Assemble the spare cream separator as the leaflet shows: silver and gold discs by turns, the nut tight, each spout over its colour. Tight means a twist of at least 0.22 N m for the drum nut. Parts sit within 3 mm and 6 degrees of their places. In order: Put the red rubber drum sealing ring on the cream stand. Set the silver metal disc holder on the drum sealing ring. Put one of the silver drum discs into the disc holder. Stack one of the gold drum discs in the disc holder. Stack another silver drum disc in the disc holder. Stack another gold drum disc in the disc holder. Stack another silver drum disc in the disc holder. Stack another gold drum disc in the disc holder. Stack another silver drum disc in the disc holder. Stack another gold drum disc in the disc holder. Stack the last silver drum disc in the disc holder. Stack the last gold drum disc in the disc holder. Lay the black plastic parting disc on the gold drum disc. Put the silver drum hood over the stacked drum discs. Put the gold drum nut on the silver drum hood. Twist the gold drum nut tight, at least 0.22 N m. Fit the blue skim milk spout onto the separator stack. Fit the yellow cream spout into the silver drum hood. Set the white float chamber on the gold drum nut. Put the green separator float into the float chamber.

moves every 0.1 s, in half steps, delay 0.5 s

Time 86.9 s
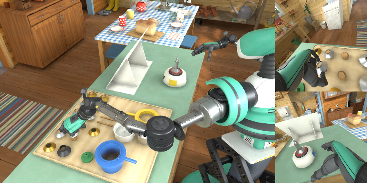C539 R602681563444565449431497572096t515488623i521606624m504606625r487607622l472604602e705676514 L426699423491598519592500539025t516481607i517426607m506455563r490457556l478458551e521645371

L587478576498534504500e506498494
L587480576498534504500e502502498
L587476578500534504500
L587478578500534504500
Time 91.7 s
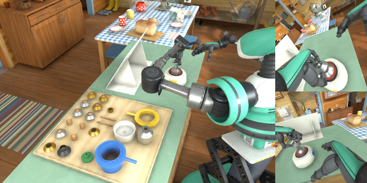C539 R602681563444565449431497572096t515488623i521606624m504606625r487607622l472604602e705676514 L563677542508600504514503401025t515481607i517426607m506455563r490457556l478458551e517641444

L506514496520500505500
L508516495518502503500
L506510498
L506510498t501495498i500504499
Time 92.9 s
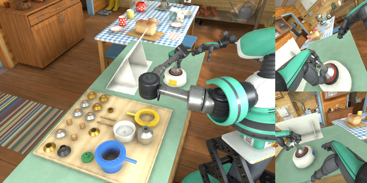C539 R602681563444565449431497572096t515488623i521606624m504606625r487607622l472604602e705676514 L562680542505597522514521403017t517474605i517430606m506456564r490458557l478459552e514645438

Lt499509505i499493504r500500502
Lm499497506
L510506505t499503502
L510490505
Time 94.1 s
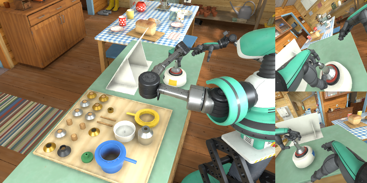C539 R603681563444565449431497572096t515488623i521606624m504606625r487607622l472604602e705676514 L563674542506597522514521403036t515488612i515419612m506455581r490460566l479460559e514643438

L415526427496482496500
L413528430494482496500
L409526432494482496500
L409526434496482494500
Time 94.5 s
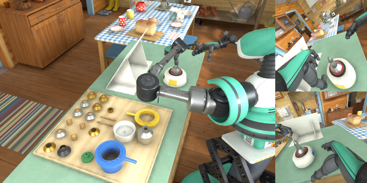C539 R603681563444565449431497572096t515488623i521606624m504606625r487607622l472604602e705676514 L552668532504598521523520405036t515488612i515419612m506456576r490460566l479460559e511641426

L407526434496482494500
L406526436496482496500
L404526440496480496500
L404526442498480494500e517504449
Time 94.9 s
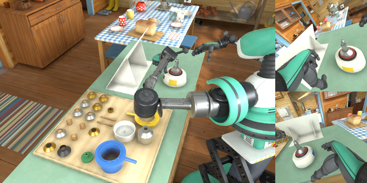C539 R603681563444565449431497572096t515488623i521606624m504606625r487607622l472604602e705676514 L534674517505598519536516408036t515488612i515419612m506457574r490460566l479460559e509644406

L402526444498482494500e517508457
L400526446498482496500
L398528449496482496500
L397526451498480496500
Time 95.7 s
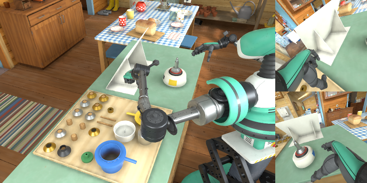C539 R603681563444565449431497572096t515488623i521606624m504606625r487607622l472604602e705676514 L495685492508598516559508420036t515488612i515419612m506457574r490460566l479460559e516645380

L393526463500480496500
L396524467498482496500
L406524472498484496500
L435526480500488498500
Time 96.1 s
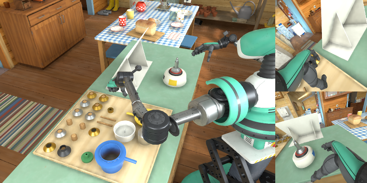C539 R603681563444565449431497572096t515488623i521606624m504606625r487607622l472604602e705676514 L473690483510598516570504428036t515488612i515419612m506457574r490460566l479460559e517645378

L463528488500492500500
L486518497
hold
hold
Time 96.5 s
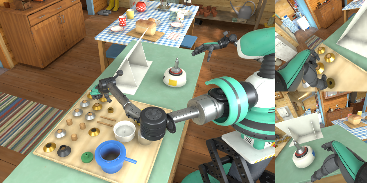C539 R603681563444565449431497572096t515488623i521606624m504606625r487607622l472604602e705676514 L452696476512598516578501438036t515488612i515419612m506457574r490460566l479460559e514645384

hold
hold
L504512506
L509526513
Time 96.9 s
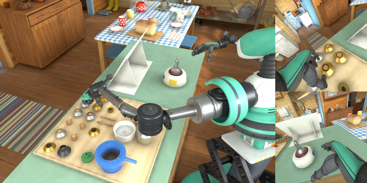C539 R602681563444565449431497572096t515488623i521606624m504606625r487607622l472604602e705676514 L442701473513598517582499442036t515488612i515419612m506457574r490460566l479460559e513646388

L509536515
L507538510
L502530502
L502520500
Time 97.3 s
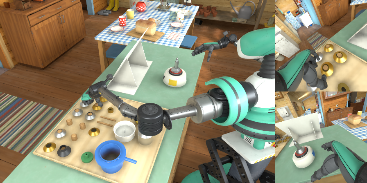C539 R603681563444565449431497572096t515488623i521606624m504606625r487607622l472604602e705676514 L442701473512598517582500443036t515488612i515419612m506457574r490460566l479460559e513646388

L500510500
hold
hold
hold
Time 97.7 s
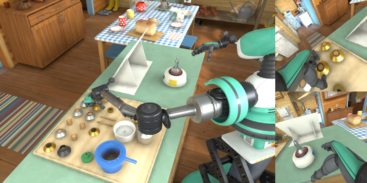C539 R602681563444565449431497572096t515488623i521606624m504606625r487607622l472604602e705676514 L443708476512598517582499443036t515488612i515419612m506457574r490460566l479460559e512646390

Li501505495
hold
hold
Li500503499
Lt500497500
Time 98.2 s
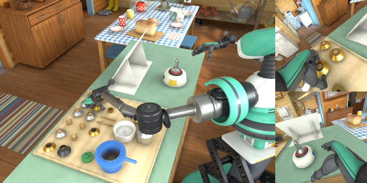C539 R603681563444565449431497572096t515488623i521606624m504606625r487607622l472604602e705676514 L443710476512598517582500443036t515488611i515419612m506457573r490460566l479460559e512646391

Lt501494499i501504499m500500498r500500498l500500498
Lm500500497r500500497
Li500504499l501500497
Lt500495500m500500497r500500497
Li500504500m500500497r500500497l500500498
Ll500499498
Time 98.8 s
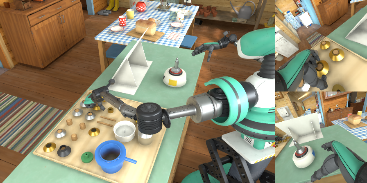C539 R603681563444565449431497572096t515488623i521606624m504606625r487607622l472604602e705676514 L443710476512598517582500443033t515488611i516424608m506457573r490460566l479460559e512646391

hold
L502502498r500499499
hold
L500500500
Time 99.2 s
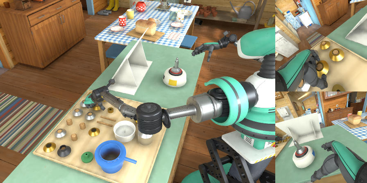C539 R603681563444565449431497572096t515488623i521606624m504606625r487607622l472604602e705676514 L443710476512598517582500443031t516487611i516424607m506457570r490460563l479460557e512646391

L500494500
L500484500
L500472500t500496498i501504499m500499499
L500462500t500496497
L500462500t500496497i500503499m500499499r500499499l500500499
L500470498t500497497i500503499m500500498r500499498l500500498
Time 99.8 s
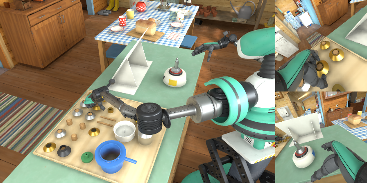C539 R603681563444565449431497572096t515488623i521606624m504606625r487607622l472604602e705676514 L444710476512598517582500443031t515486611i516424608m506457568r490459560l479459555e512646390

L500480500t501497497i500504499m500500498
Lt501501499i500497502m500501508r500502507l500502506
Lt501500500i499496502m500500506r500501505l500501504
Lm500500506
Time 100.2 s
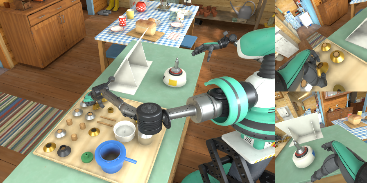C539 R602681563444565449431497572096t515488623i521606624m504606625r487607622l472604602e705676514 L444705476512598517582500443024t515482610i517429607m506456567r490459560l479459555e512646390

Lm500500503r500500502l500500502
L504494496t499505500i499494500
L509484491t498511507i498489507
L521482483t499514513i499485515
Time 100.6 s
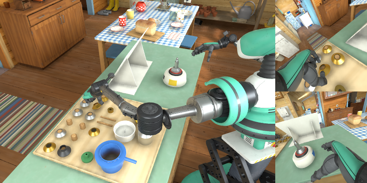C539 R603681563444565449431497572096t515488623i521606624m504606625r487607622l472604602e705676514 L443700476512598517582500443019t516478606i517432606m506456567r490459560l478460554e512645389

L532492474t499514516i499486516e515502457
L534508472t500509510
L525518480t502505505
L513518489t500501501
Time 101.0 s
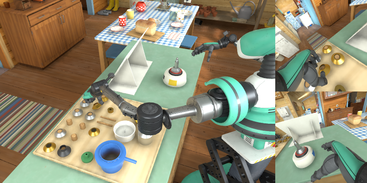C539 R602681563444565449431497572096t515488623i521606624m504606625r487607622l472604602e705676514 L444700476512598517582500443023t516480607i516427608m506457574r490460565l478461559e513645389

L509514491
L510506495
L512500495
L512500493t500501500
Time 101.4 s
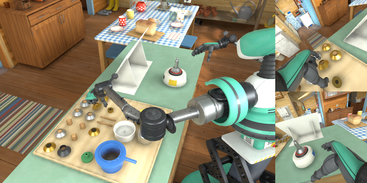C539 R603681563444565449431497572096t515488623i521606624m504606625r487607622l472604602e705677514 L449699471512598517582500443049t515497623i515408625m506457574r490460566l478461559e515645382

L512500493i501502500
L508498495
L506490498i501502500
L498484500498506502500i500501500
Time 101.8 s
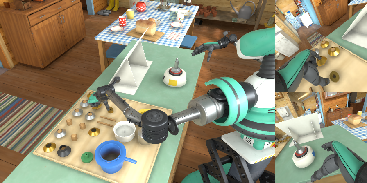C539 R602681563444565449431497572096t515488623i521606624m504606625r487607622l472604602e705677514 L451702469512598517582500443050t515497624i515408626m506457575r490460566l478461559e517645379

L488482505496514504500
L481484509494524506500
L475484514493530509500
L471486516493534511500
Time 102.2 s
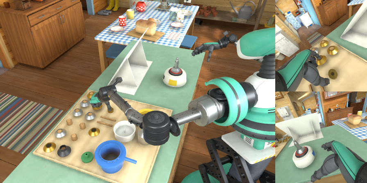C539 R603681563444565449431497572096t515488623i521606624m504606625r487607622l472604602e705677514 L454701468512598517582500443051t515498624i515408625m506457575r490460566l478461559e518645377

L471486516493536511500i500499500
L471488514491536511500
L471488514491536511500
L473488514493532509500
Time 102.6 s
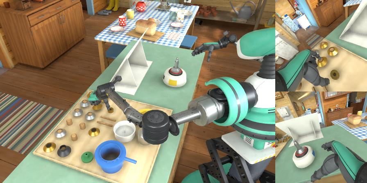C539 R603681563444565449431497572096t515488623i521606624m504606625r487607622l472604602e705677514 L452698469511598513576500435051t515498624i515409625m506457575r490460566l478461559e517645379

L477490512495526508500
L484492507496518506500
L492496503496510504500
L496496500498504502500
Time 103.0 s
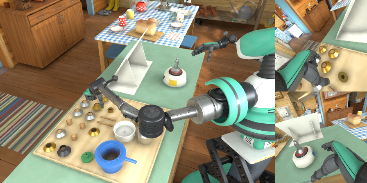C539 R602681563444565449431497572096t515488623i521606624m504606625r487607622l472604602e705677514 L446696471506600506558501418051t515498624i515408625m506457575r490460566l478461559e513646387

hold
hold
hold
hold
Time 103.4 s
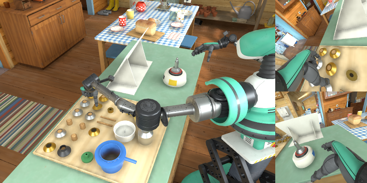C539 R602681563444565449431497572096t515488623i521606624m504606625r487607622l472604602e705677514 L441694474501600501541500409051t515498624i515408625m506457575r490460566l478461559e511646395

Lt500503500i502496500m500499511
Lt500508500i505491500m499490532
Lt500512499i506489499m499461547
Lt500511498i506493499m501441537
Lt500506499i504495499m501456518
Lm501475501
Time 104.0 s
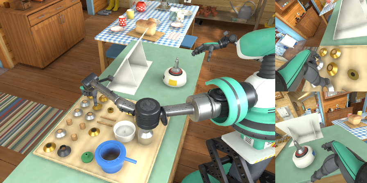C539 R603681563444565449431497572096t515488623i521606624m504606625r487607622l472604602e705677514 L440694474500600500539500408051t515498624i515408625m506457575r490460566l478461559e511646396

Lm500489499
hold
Lt500494502i500502501m500504501
Lt500488501i500508501m500512500
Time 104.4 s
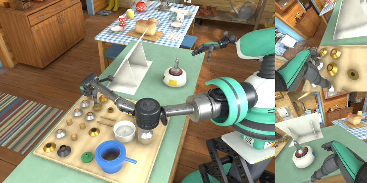C539 R602681563444565449431497572096t515488623i521606624m504606625r487607622l472604602e705677514 L440694474500600500539500408085t515510624i521397625m505422623r490460566l478461559e511646396

Lt500485501i500511501m500512500
Li500512500m500504500
Lt500497500i500504500m500505500
Lt500499500i500504500
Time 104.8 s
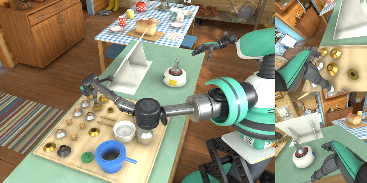C539 R602681563444565449431497572096t515488623i521606624m504606625r487607622l472604602e705677514 L440694474500600500539500408096t515512623i524394624m506395625r490460566l478461559e511646396

L502502500t500495500i500501500l501500500
L506512502500498500500t500499500
L512526503500496500500t500498500i500501500m500501500
L516538505500496500500t500502500m501500500
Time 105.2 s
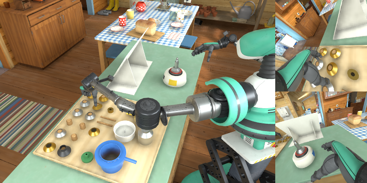C539 R602681563444565449431497572096t515488623i521606624m504606625r487607622l472604602e705677514 L440694474500600500539500408078t515499625i523404626m506406625r490460566l478461559e511646396

L516542503500496500500
L510544501
L504540500
L500534500
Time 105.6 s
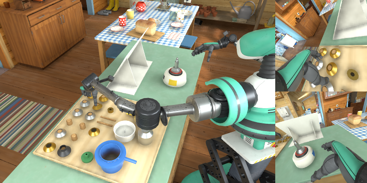C539 R603681563444565449431497572096t515488623i521606624m504606625r487607622l472604602e705677514 L441695474500600500540500408070t515494625i523409625m506410625r490460566l479461559e511646396

L500524498
L500512500
hold
Lm499499500
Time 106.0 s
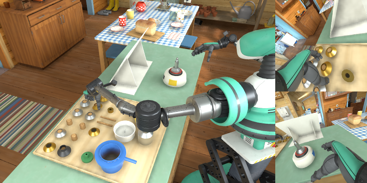C539 R603681563444565449431497572096t515488623i521606624m504606625r487607622l472604602e705677514 L443702475500600500542500409071t515496625i523410625m507410625r490460566l479461559e511647394

hold
hold
hold
Lt500496500i500505500m500505501
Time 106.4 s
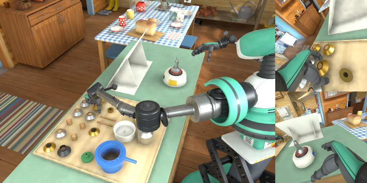C539 R602681563444565449431497572096t515488623i521606624m504606625r487607622l472604602e705677514 L443708475500600500542500409071t515496625i523410625m507411625r490460566l479461559e511647394

L502500498m500505500
Lt500496500i500505500
Lt500499500i500501500m500501500
Lt500492500i500504500m500504500r500500499l500500499
Lt501484499i500508500m500507499r500500497l500500497
Lt501482498i500509500m500509499
Lt500505500i500498500m500498501r500500502l500500502
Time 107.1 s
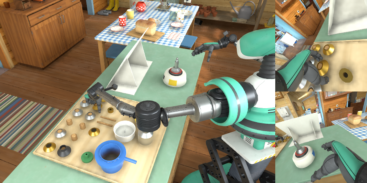C539 R603681563444565449431497572096t515488623i521606624m504606625r487607622l472604602e705677514 L444708475500600500542500409064t515493625i523414625m506414625r490460566l479461559e511647394

Lm500495501r500500502l500500502
Lt499512501i500493500
Lr500500501l500500501
Li500499500
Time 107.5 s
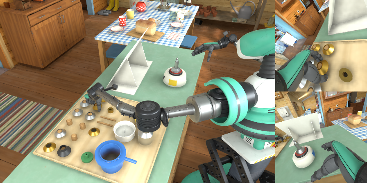C539 R603681563444565449431497572096t515488623i521606624m504606625r487607622l472604602e705677514 L444708475500600500542500409047t516482624i523419625m506419624r490460564l479461557e511647394

hold
L502500498m501498500
hold
Li500501500
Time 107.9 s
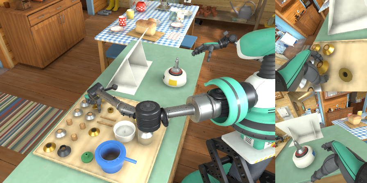C539 R603681563444565449431497572096t515488623i521606624m504606625r487607622l472604602e705677514 L444708475500600500542500409058t515489625i523415626m506417625r490460565l479461559e511647394

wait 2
L498500502t500506500i501495500m500494501
L498498502i501494500m499493501
L498486502m499493501
L500472500i500499500m499495500
L504460494m500500499
L507458488m500502499
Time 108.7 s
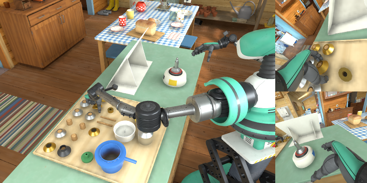C539 R603681563444565449431497572096t515488623i521606624m504606625r487607622l472604602e705677514 L444708474500600500542500409060t515490625i523415625m507415625r490460566l479461560e511647394

L507462486
L507474486m500502500
hold
L502496498
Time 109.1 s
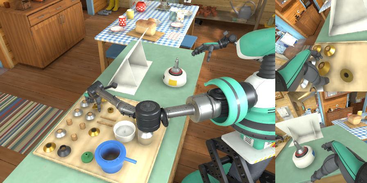C539 R602681563444565449431497572096t515488623i521606624m504606625r487607622l472604602e705677514 L444705475500600500542500409072t515496625i524410626m506408626r490460566l479461560e511647394

hold
L500498500
hold
hold
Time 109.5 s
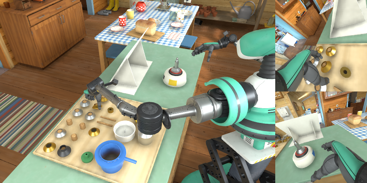C539 R603681563444565449431497572096t515488623i521606624m504606625r487607622l472604602e705677514 L445698472500600500542500409071t515496625i524410626m506410625r490460566l479461560e512646390

L506500494502500494500
L509500487505500490500
L515500479509500483500
L519502477511500479500
L515508481509500481500
L507514489505498490500
L504514494
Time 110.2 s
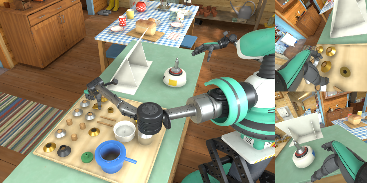C539 R602681563444565449431497572096t515488623i521606624m504606625r487607622l472604602e705677514 L445698472501600500542500409070t515496625i524410626m506411625r490460566l479461560e512646390

L504510494500500498500
L503504492
L505502490
L505502488
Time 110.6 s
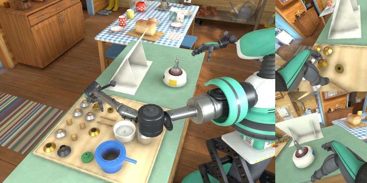C539 R603681563444565449431497572096t515488623i521606624m504606625r487607622l472604602e705677514 L449699468514599506542500409070t515496625i524410626m506411625r490460566l479461560e513645387

L503500488
L501496488
L502492494
L492484507498500504500
